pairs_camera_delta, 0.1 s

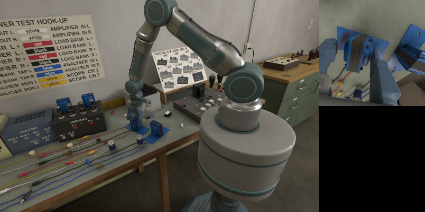R -119 106 970, 6 87 49, 81 25 -54, 80. Base. Camera 589, -7 -87 -49

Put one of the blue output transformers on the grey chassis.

position x=+0 y=+0 z=+0 rotation rx=+0.0 ry=+0.0 rz=+0.0 grip=-4
